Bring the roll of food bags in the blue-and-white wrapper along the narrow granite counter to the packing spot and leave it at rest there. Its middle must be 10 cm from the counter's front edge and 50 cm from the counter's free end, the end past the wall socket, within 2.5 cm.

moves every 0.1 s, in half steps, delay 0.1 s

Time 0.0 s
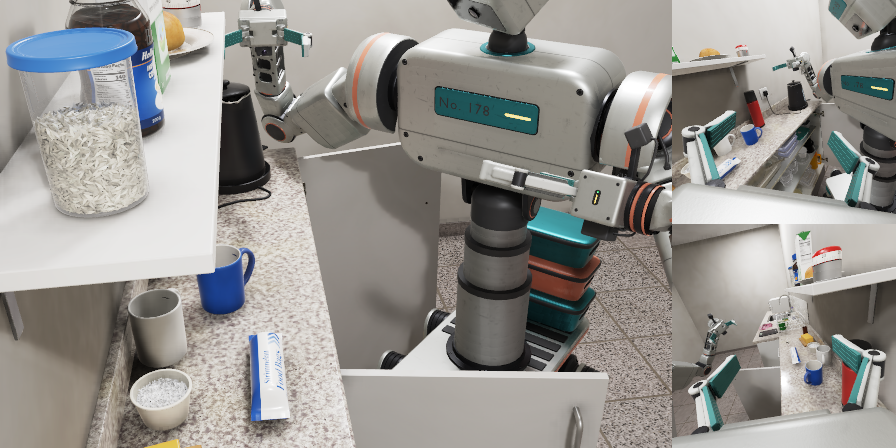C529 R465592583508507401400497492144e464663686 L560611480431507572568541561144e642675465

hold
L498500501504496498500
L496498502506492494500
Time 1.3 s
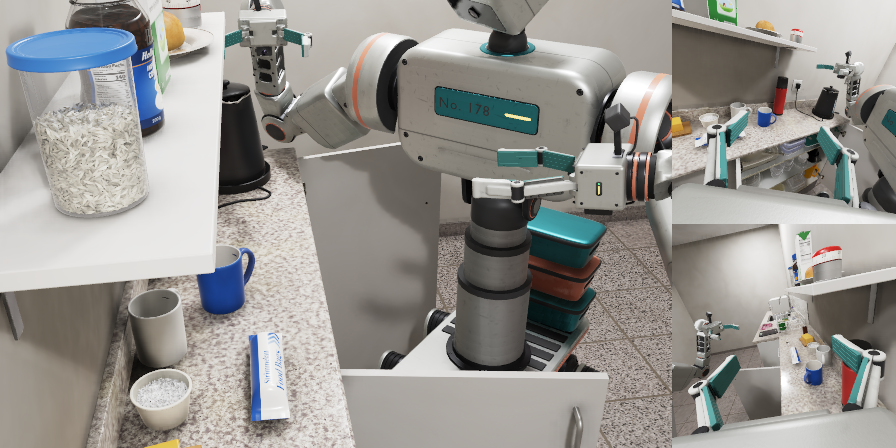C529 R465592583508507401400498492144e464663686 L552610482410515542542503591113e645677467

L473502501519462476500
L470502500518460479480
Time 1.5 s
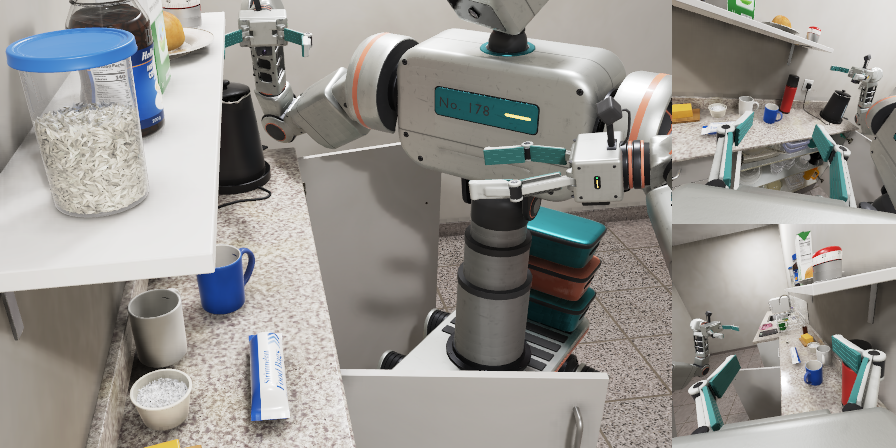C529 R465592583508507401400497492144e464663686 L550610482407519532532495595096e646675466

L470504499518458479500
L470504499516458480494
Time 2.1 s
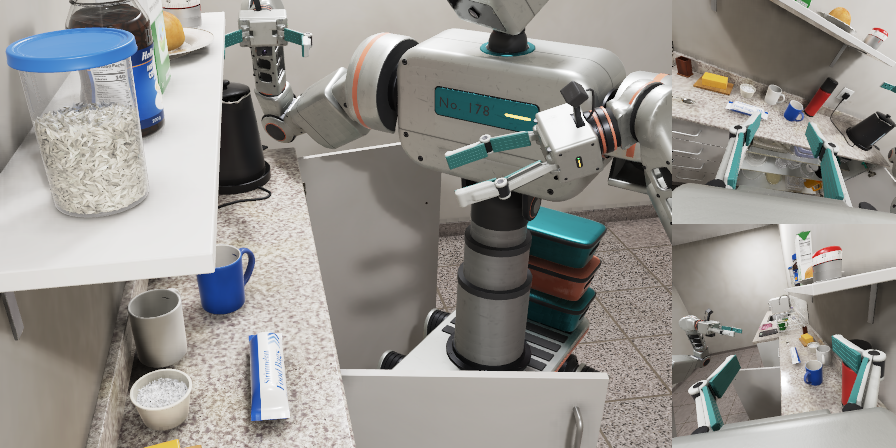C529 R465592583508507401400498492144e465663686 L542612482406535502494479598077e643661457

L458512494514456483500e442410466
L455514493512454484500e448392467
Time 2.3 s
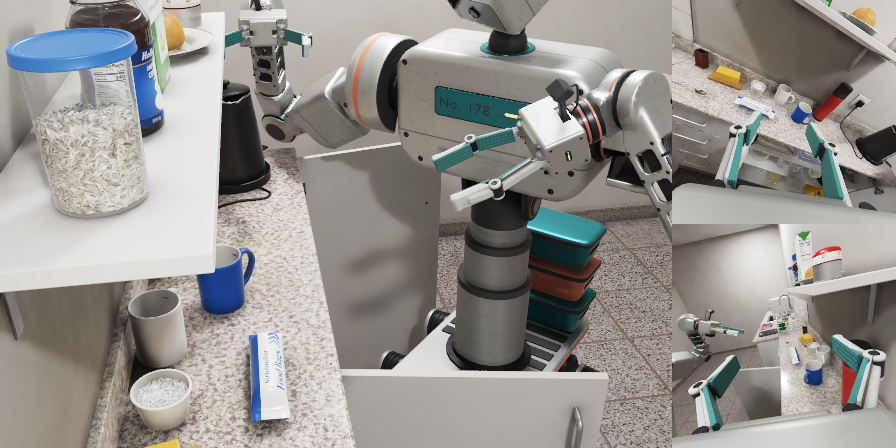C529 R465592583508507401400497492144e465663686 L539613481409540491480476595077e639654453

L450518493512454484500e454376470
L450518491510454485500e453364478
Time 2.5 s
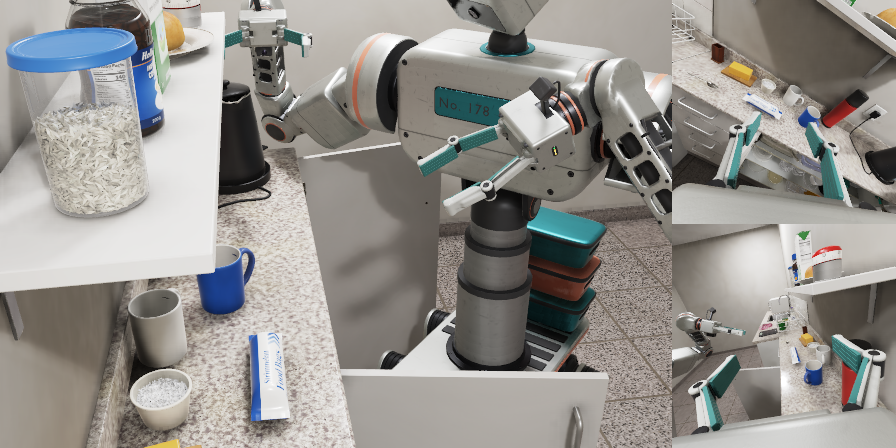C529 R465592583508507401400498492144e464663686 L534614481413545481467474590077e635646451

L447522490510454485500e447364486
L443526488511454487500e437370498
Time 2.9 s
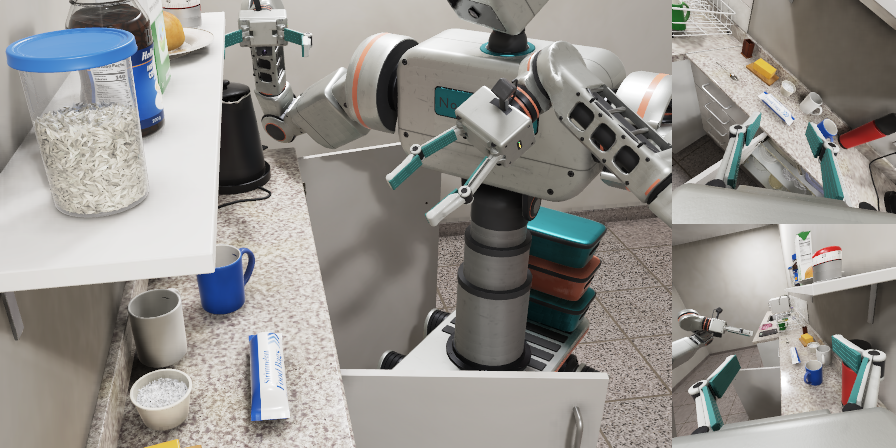C529 R465592583508507401400498492144e464663686 L525618479425553462441472576077e626623448

L434538484511452491500e422378529
L429542482510452492500e413396537
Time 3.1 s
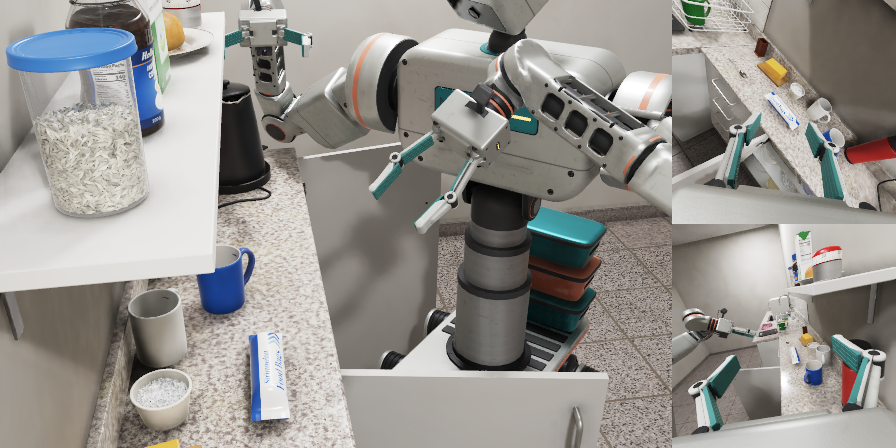C529 R465592583508507401400497492144e464663686 L520621478432557453431472566077e620613449

Re501500502 L425548480512452493500e406416545
L419554478512454493500e396436552
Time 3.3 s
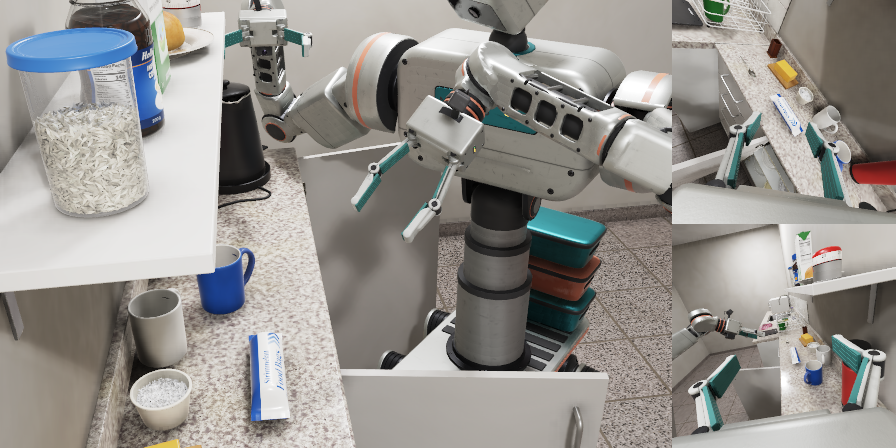C529 R465592583508507401400497492144e465663686 L514624477441560446421471555077e613603452

L414560477513454495500e398446556
L410568477515454494500e393454566
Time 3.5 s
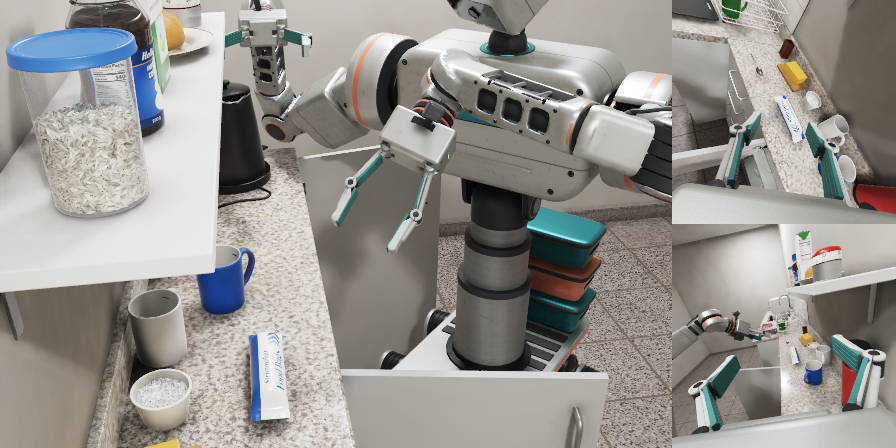C529 R465592583508507401400498492144e465662687 L507629474450563440414471542077e604597456

L406574474516454496500e393466570
L400580473518454495500e388488575
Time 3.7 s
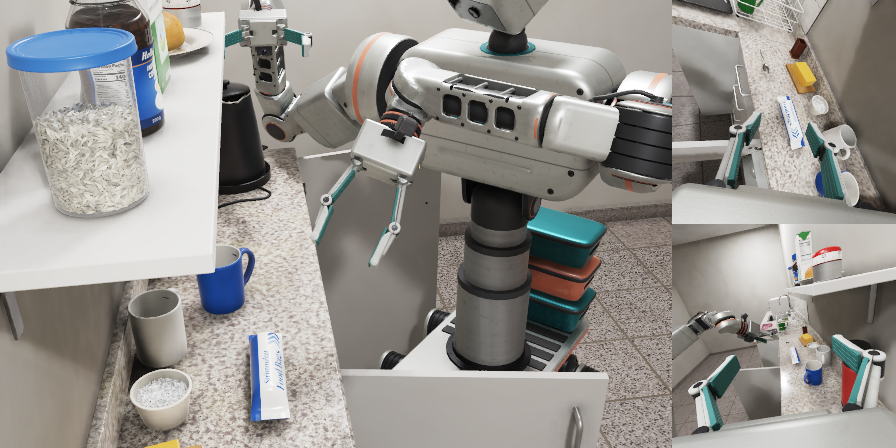C529 R465592583508507401400497492144e465662687 L499634472460566436409471528077e595592462

L400582473518458495500e389518572
L406582474518462495500e390544570
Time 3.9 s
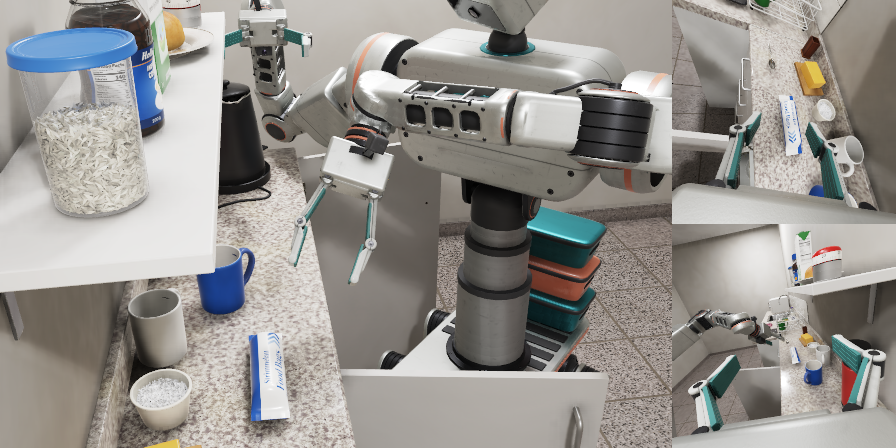C529 R465592583508507401400497492144e465662687 L491641470470569435405472514077e586590468

L418576479516468496500
L429568482514476497500
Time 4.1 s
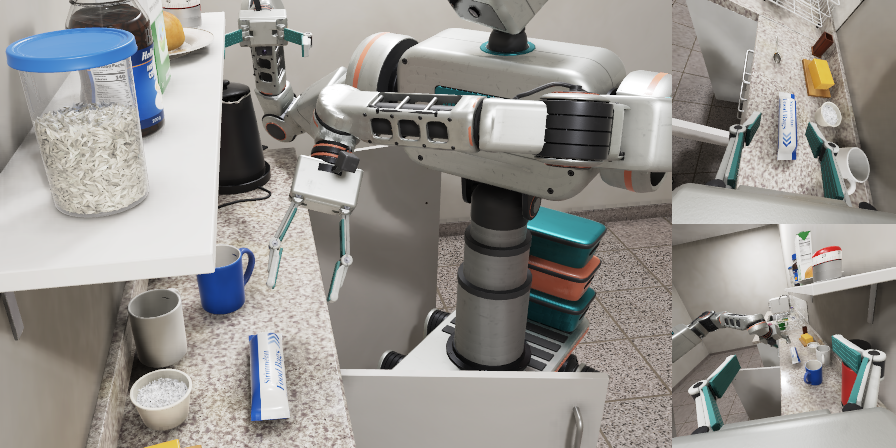C529 R465592583508507401400498492144e465662687 L483647467479573435404473501077e576593475

L443554488512482498500
L458544491510488497500
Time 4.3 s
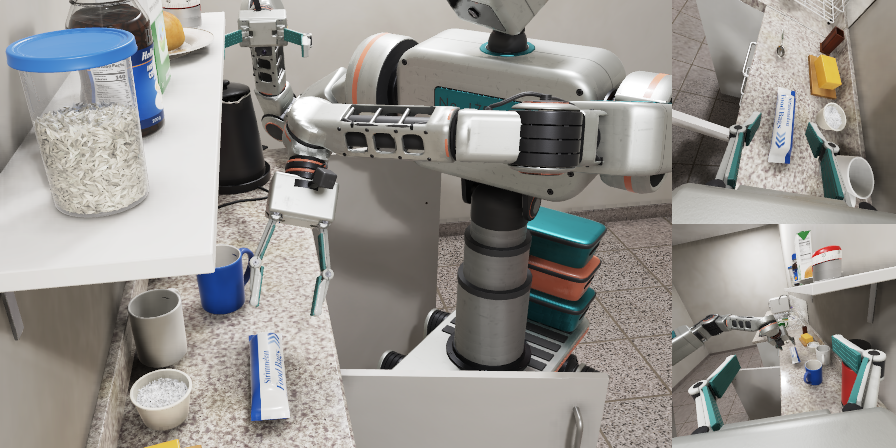C529 R465592583508507401400498492144e465662687 L477652465485575436404474493077e569597480

L473530497
Le487522509
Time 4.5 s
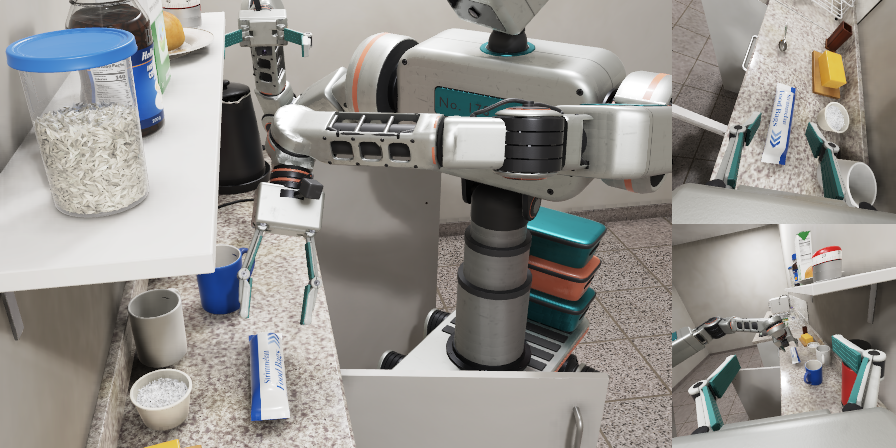C529 R465592583508507401400497492144e465662687 L474655465488577438404476488077e564601484

L496508500501500502500
hold
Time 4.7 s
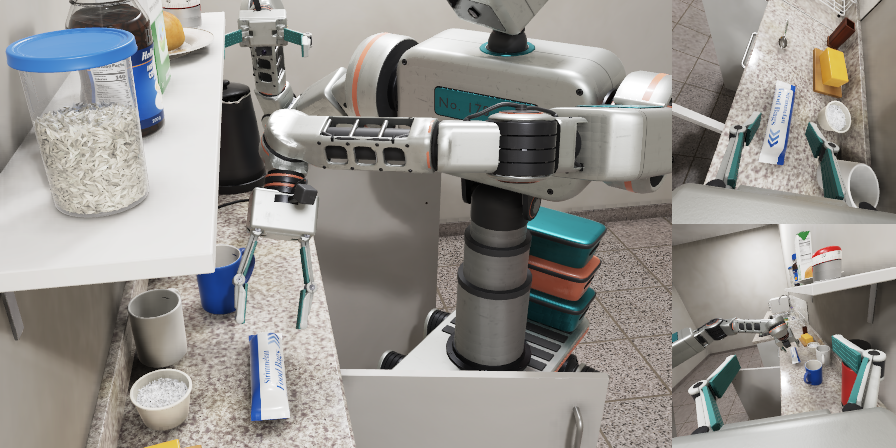C529 R465592583508507401400498492144e465662687 L473657464489578438404476488077e563603486

hold
L498500501
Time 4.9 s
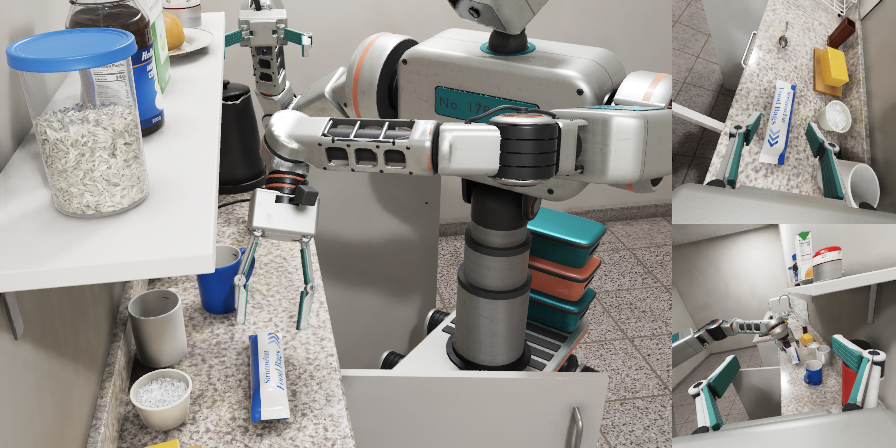C529 R465592583508507401400497492144e465662687 L473657464488578438404476488077e563604485

L498502501
L498510496
L497524490
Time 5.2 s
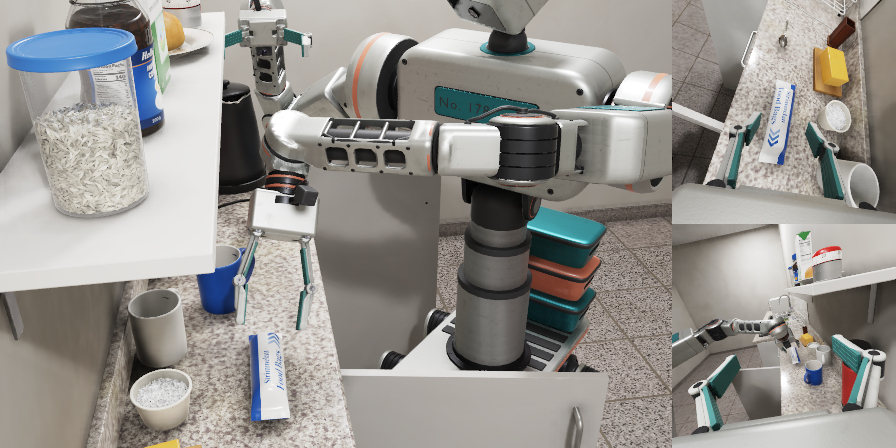C529 R465592583508507401400498492144e465662687 L473657464488578438404475488077e563604485

L497544481e498518496
L495560475e496520497
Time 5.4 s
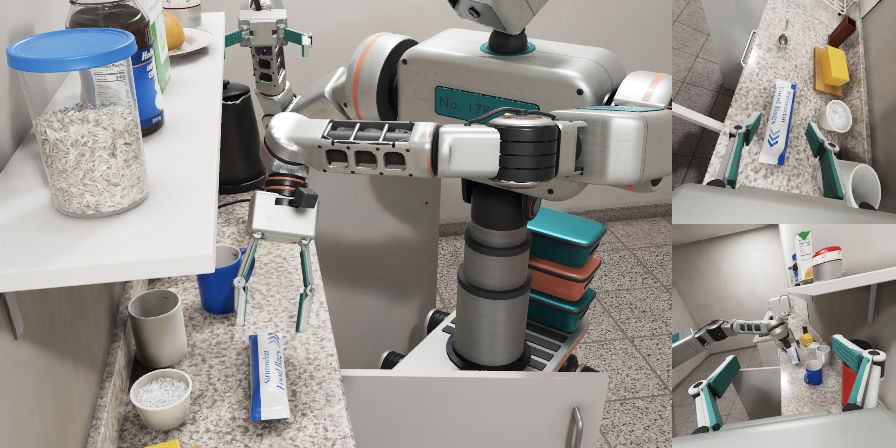C529 R465592583508507401400498492144e465662687 L473658464488578438404475488077e563605485

L494564473e494518501
L494558476e496522500
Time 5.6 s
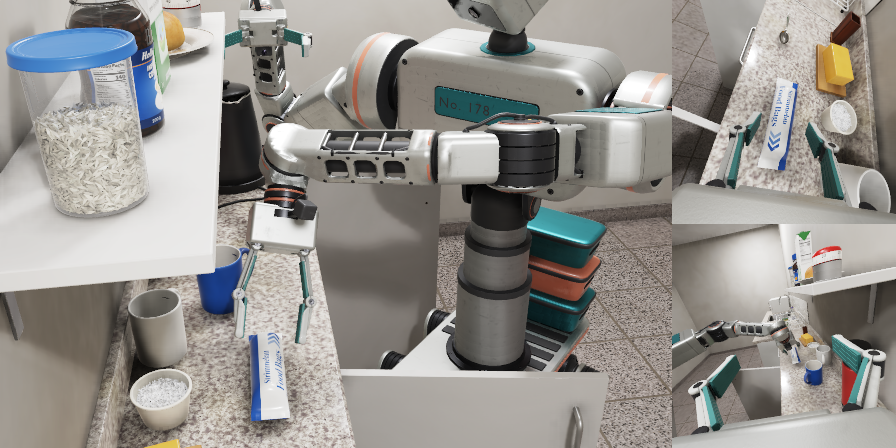C529 R465592583508507401400498492144e465662687 L472663462488578438404476488077e562606485

L495542482e497518499
L499528489
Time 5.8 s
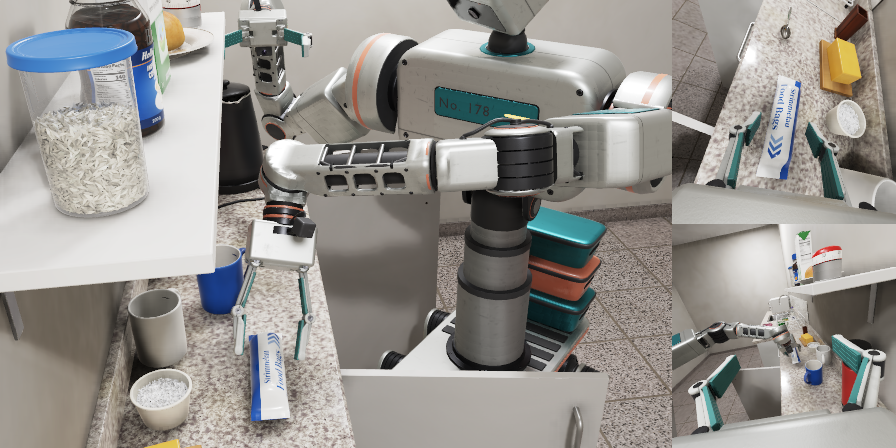C529 R465592583508507401400498492144e465662687 L472668460488578438404476488077e562608485

hold
L501506497
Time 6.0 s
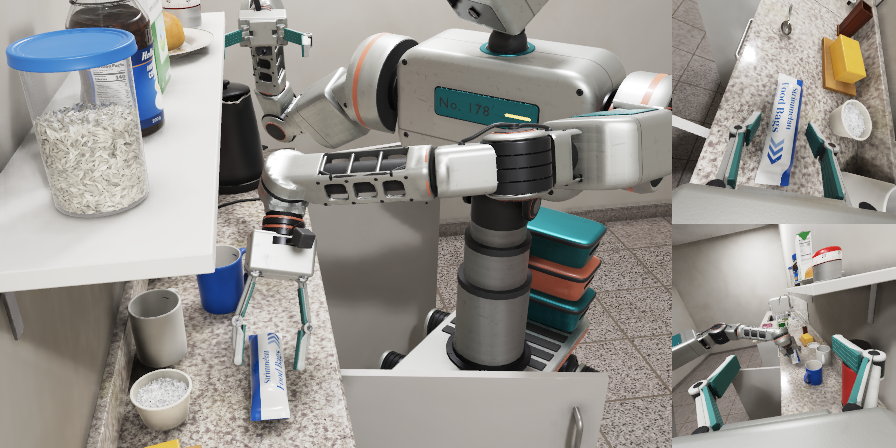C529 R465592583508507401400497492144e465662687 L471671459488578438404476488077e562609485

hold
hold
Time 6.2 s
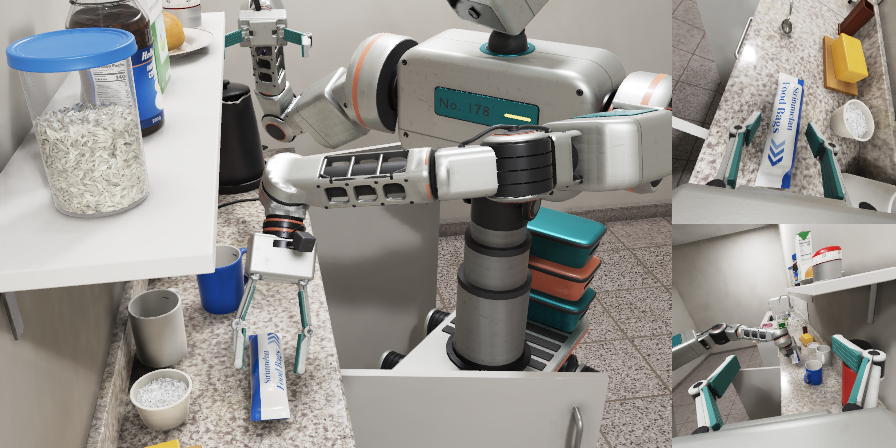C529 R465592583508507401400498492144e465662687 L472672458488578438404475488077e562610485

L500500500500500500465
hold
hold
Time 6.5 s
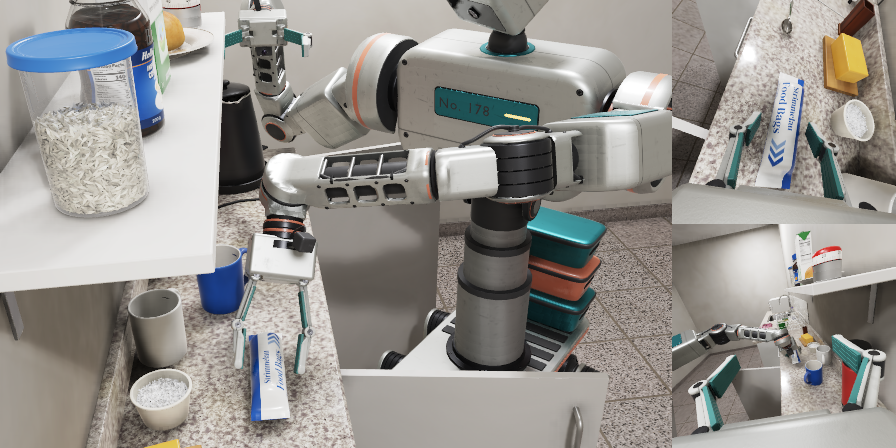C529 R465592583508507401400498492144e465662687 L472672458488578438404475488077e562610485

hold
hold
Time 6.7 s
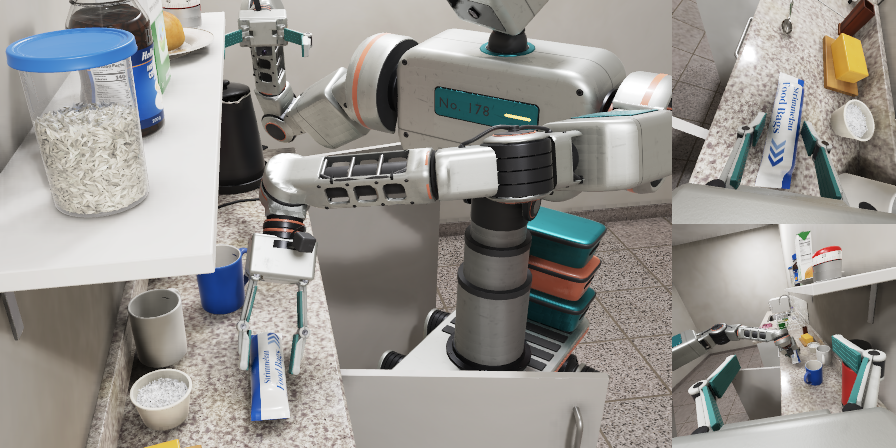C529 R465592583508507401400498492144e465662687 L472672458488578438404475488050e562610485

hold
L500498500
L500486500500500500492
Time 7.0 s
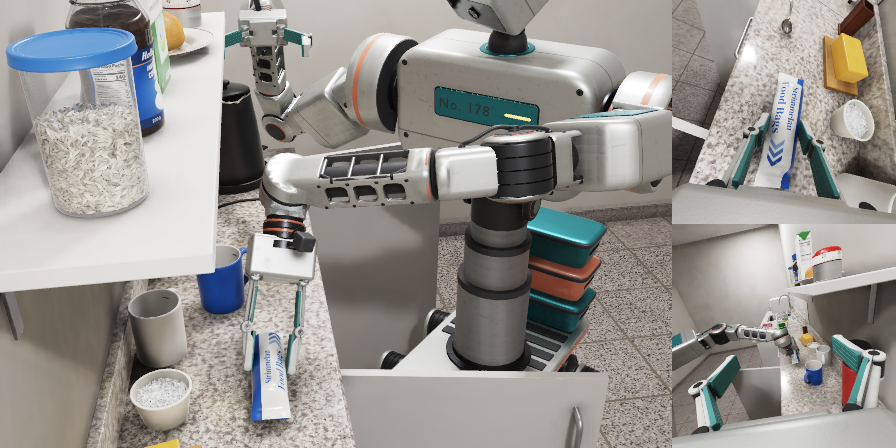C529 R465592583508507401400498492144e465662687 L472672458488578438404475488049e562610485

L500466500
L499434498e503478501
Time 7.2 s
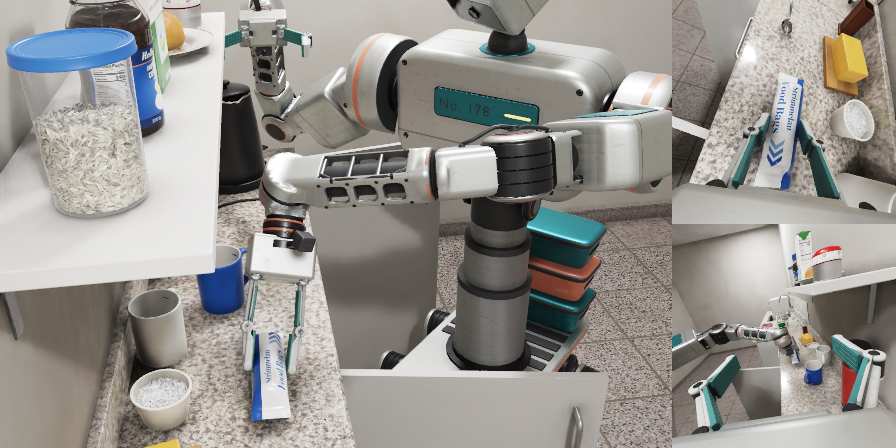C529 R465592583508507401400498492144e465663687 L472671458488578438404476488049e562610485

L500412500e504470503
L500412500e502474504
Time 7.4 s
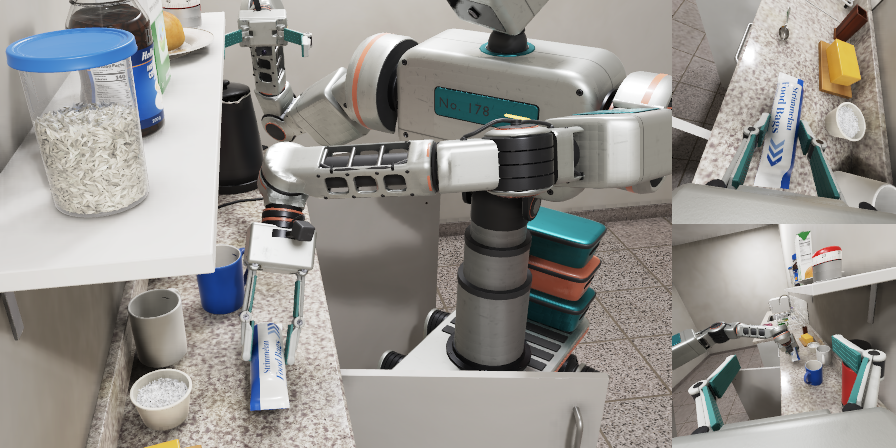C529 R465592583508507401400498492144e465662687 L471666458488578438404476488049e562608485

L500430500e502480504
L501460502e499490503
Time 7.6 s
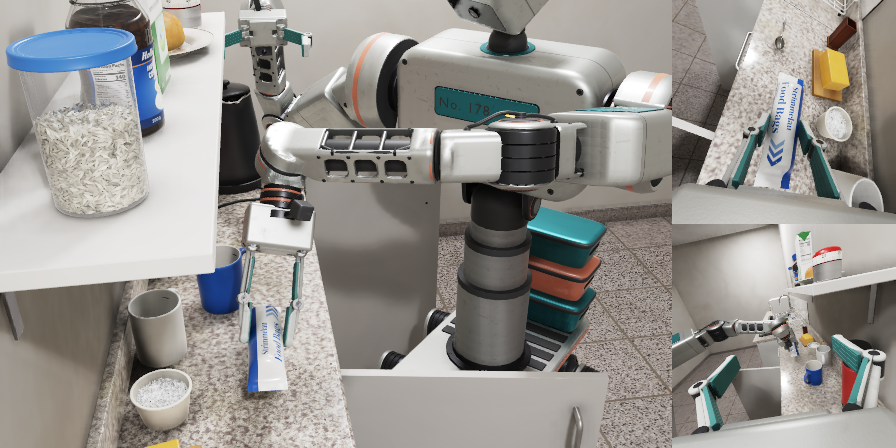C529 R465592583508507401400497492144e465662687 L471658458488578438404475488049e563605485

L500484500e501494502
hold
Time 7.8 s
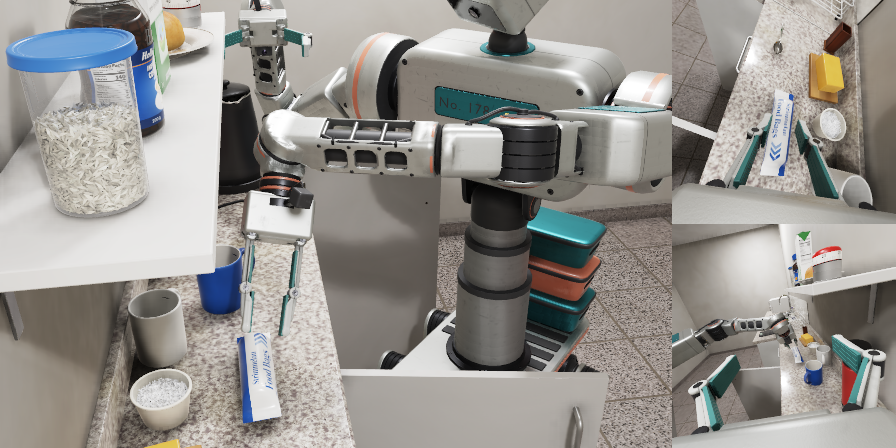C529 R465592583508507401400498492144e465663687 L471655458488578438404476488041e563604485

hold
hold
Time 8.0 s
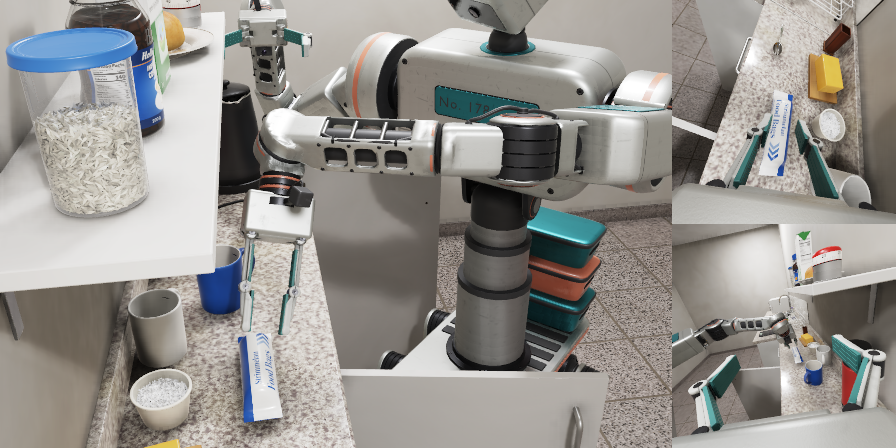C529 R465592583508507401400497492144e465662687 L472654458488578438404475488041e563604485

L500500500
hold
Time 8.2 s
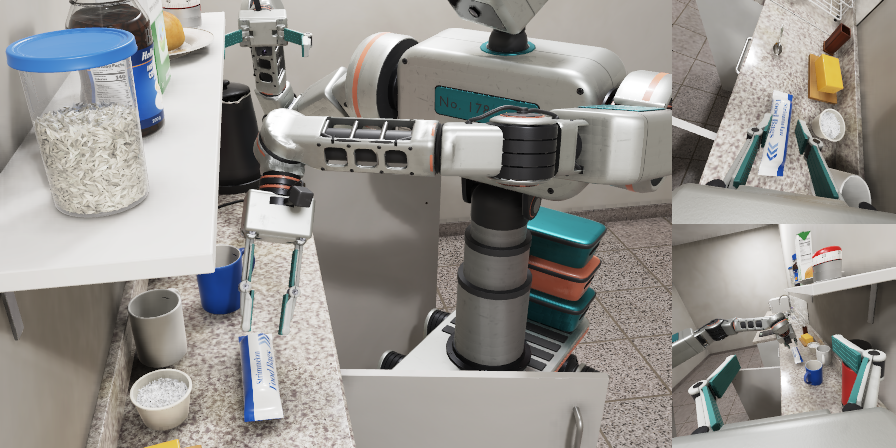C529 R465592583508507401400498492144e465662687 L471654458488578438404475488041e563604485

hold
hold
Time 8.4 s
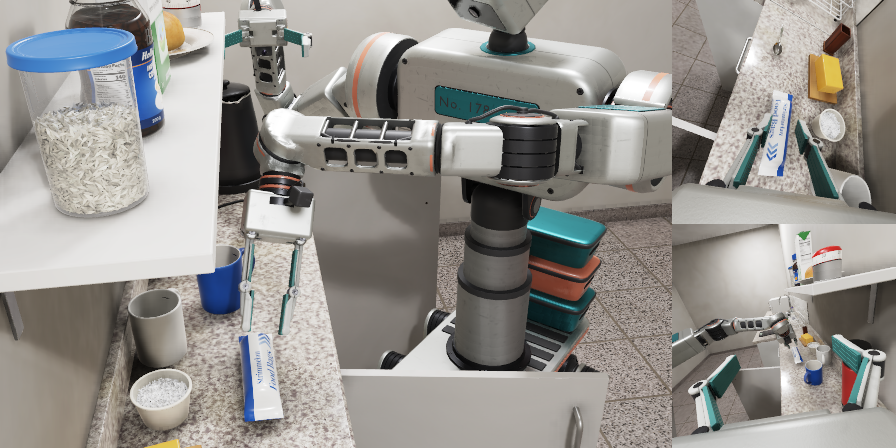C529 R465592583508507401400498492144e465662687 L472654458488578438404475488041e563604485

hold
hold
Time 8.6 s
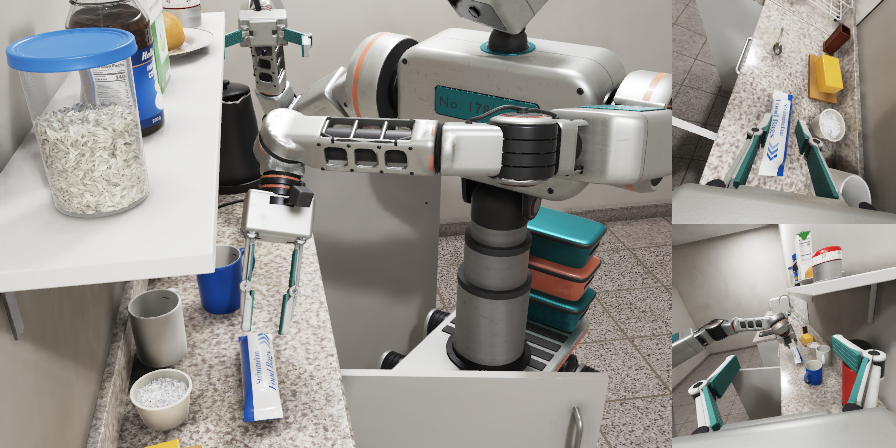C529 R465592583508507401400498492144e465662687 L472654458488578438404475488041e563604485

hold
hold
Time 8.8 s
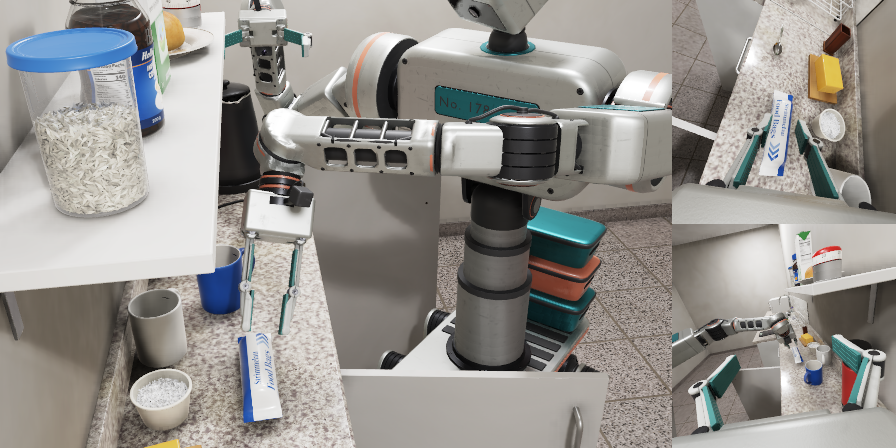C529 R465592583508507401400498492144e465662687 L472654458488578438404475488041e563603485

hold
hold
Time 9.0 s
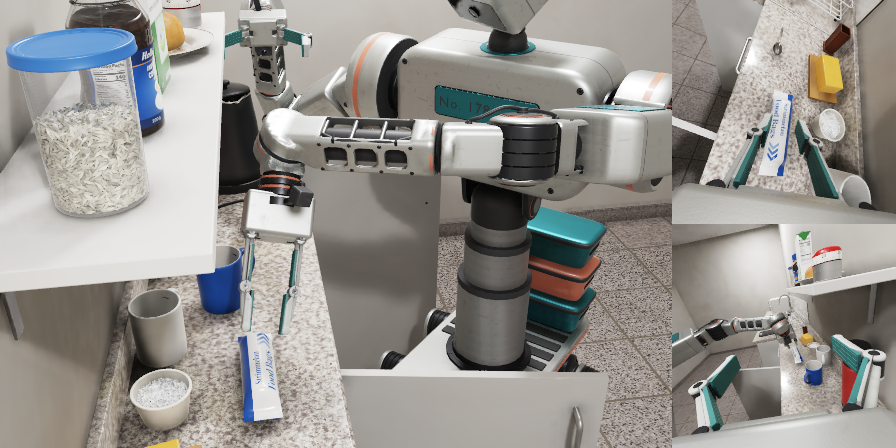C529 R465592583508507401400498492144e465662687 L472654458488578438404475488041e563603485

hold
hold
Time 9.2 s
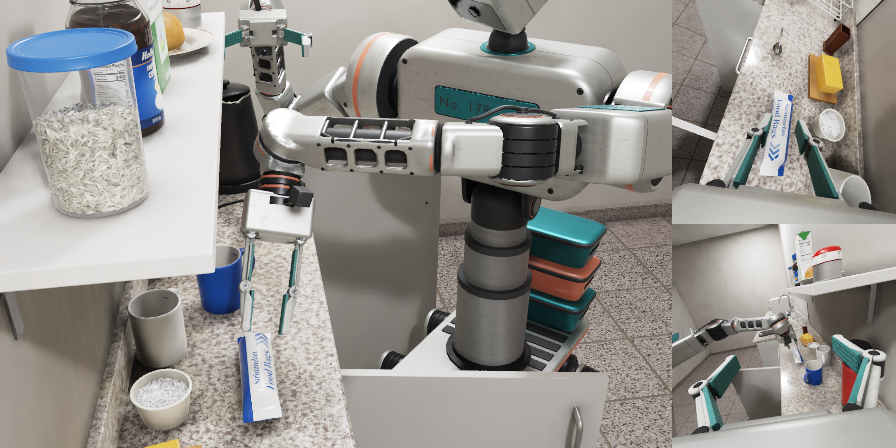C529 R465592583508507401400498492144e465662687 L472654458488578438404475488041e563603485

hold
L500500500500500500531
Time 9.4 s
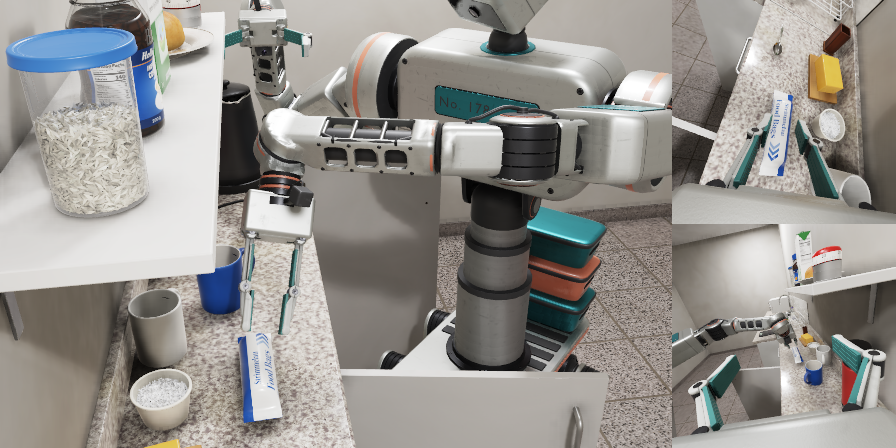C529 R465592583508507401400498492144e465662687 L472654458488578438404475488041e563603485

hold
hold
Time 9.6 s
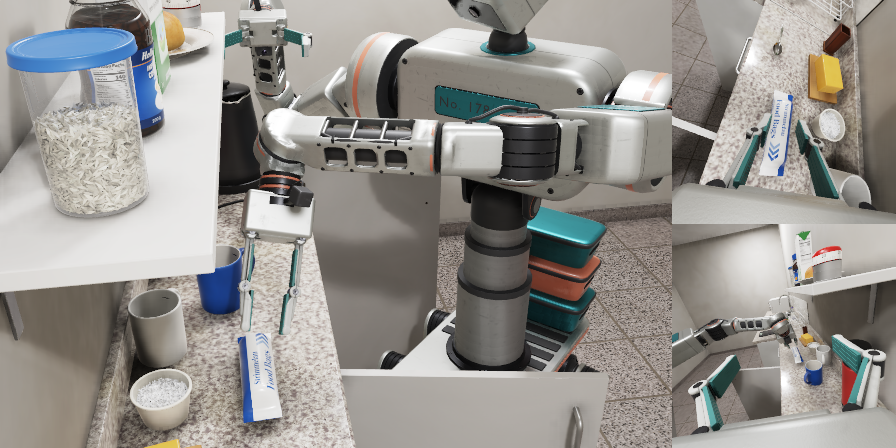C529 R465592583508507401400498492144e465662687 L472654458488578438404475488051e563603485

hold
L498502501
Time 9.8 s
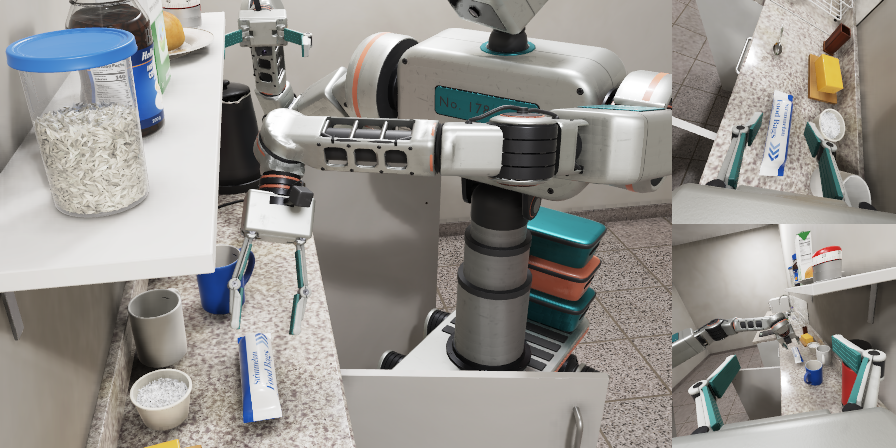C529 R465592583508507401400498492144e465662687 L472654458488578438404475488072e563603485

L494512501502500499500
L488528502504498500500e485528510
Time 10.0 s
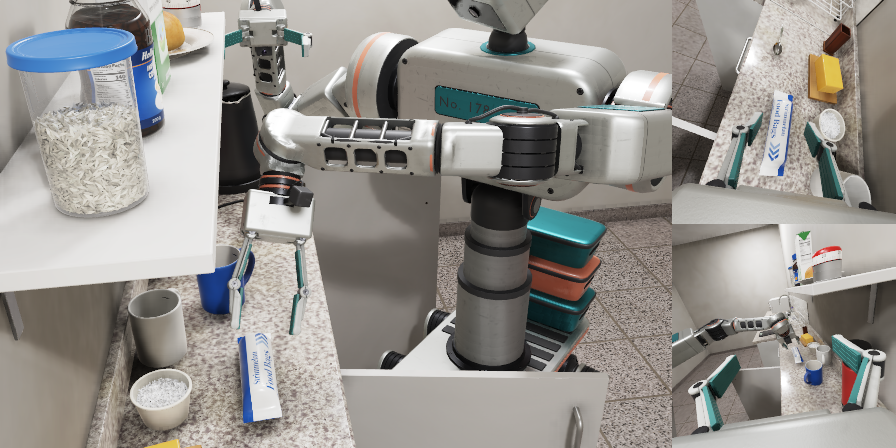C529 R465592583508507401400498492144e465662687 L471654458488578438404475488072e563604485

L481554503508496498500e480552518
L480574504510496497500e474564523
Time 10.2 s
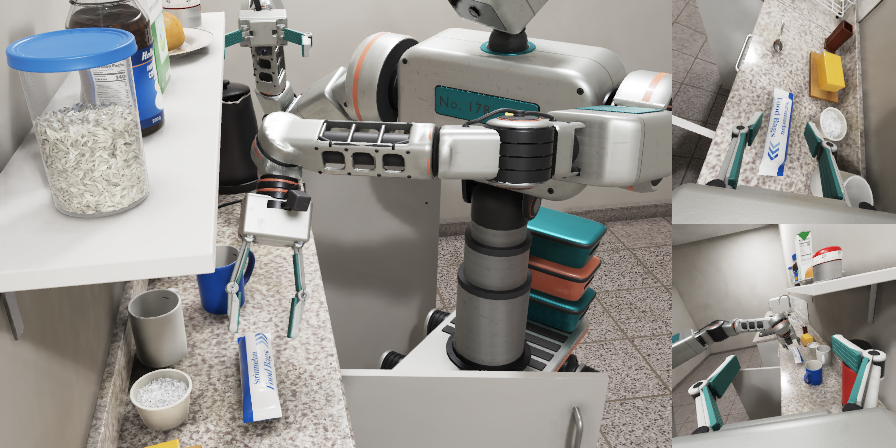C529 R465592583508507401400497492144e465662687 L470657459489579439404476487072e562605486

L484580504
L489572504
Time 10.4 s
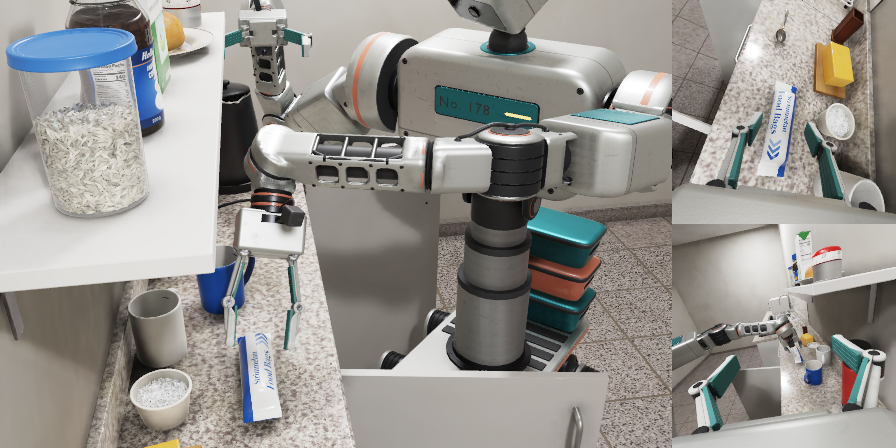C529 R465592583508507401400498492144e465662687 L469663459490581442404478485072e559610488

L496554500
L498536501e500512500
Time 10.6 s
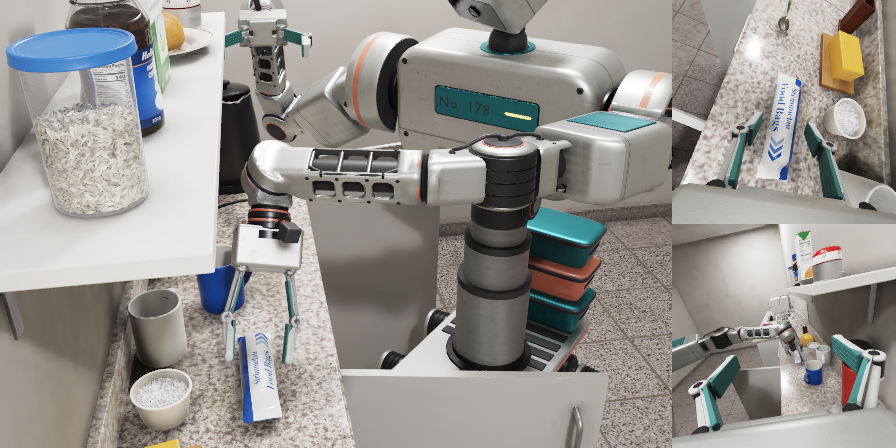C529 R465592583508507401400498492144e465662687 L468669459491581442404478485072e558615490

hold
L500506500
